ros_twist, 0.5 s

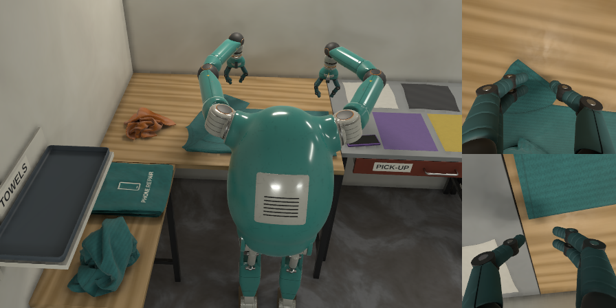R 633 -227 893, -1 0 -100, 10 100 0, 44, tips 0 -31 145, 12 30 147, -12 30 146. L 708 222 906, 13 2 -99, 11 -99 0, 34, tips 0 26 145, 12 -25 147, -12 -25 147. Base. Camera -1319 87 2074, 77 6 -63, 8 -100 0

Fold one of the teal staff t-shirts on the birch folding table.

right_twist: {linear: {x: -0.017, y: 0.004, z: -0.015}, angular: {x: 0.00, y: 0.00, z: -0.60}}
right_gripper: {position: 0.019}
right_thumb: {thumb_x: 0.000, thumb_y: 0.019, thumb_z: -0.007}
right_index: {index_x: 0.000, index_y: -0.012, index_z: -0.004}
right_middle: {middle_x: 0.000, middle_y: -0.012, middle_z: -0.004}
left_twist: {linear: {x: -0.006, y: 0.021, z: -0.017}, angular: {x: -0.06, y: 0.04, z: 0.69}}
left_gripper: {position: 0.028}
left_thumb: {thumb_x: 0.000, thumb_y: -0.002, thumb_z: 0.000}
left_index: {index_x: 0.000, index_y: 0.002, index_z: 0.000}
left_middle: {middle_x: 0.000, middle_y: 0.001, middle_z: 0.000}
cmd_vel: {linear: {x: 0.000, y: 0.000}, angular: {z: 0.000}}
